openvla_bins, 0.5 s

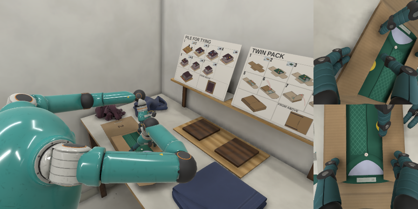R -74 230 1078, -21 59 78, 86 -28 44, 126, tips 0 -74 146, 12 73 146, -12 70 148. L -48 179 1180, 22 97 8, -55 19 -81, 71, tips 0 44 144, 12 -43 146, -12 -46 145. Base. Camera 757, -1 -89 -47

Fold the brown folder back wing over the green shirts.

128 128 128 128 128 128 255 128 128 128 128 128 128 128 130 126 125 128 127 128 128 128 138 128 128 128 128 128 128 128 131 127 128 128 128
